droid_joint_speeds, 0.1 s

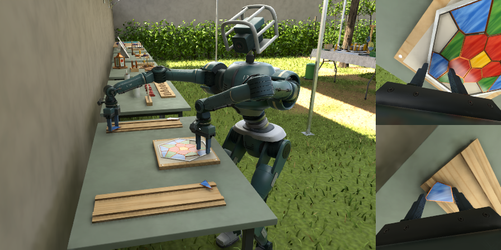R joints 95 61 -115 51 -75 76 45, 499 -571 828, 0 0 -100, -84 -54 0, 64. L joints 104 14 -114 110 -83 66 91, 360 10 836, 0 0 -100, -1 -100 0, 50. Torso joints 321. Base. Camera 1251 883 1400, -63 -70 -34, -74 68 -1

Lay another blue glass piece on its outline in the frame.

[0.06, 0.02, 0.00, 0.03, -0.02, 0.05, 0.02, 0.50, 0.03, 0.01, 0.03, 0.01, 0.04, 0.03, -0.01, 0.46, 0.001, 0.000, 0.000, 0.00]
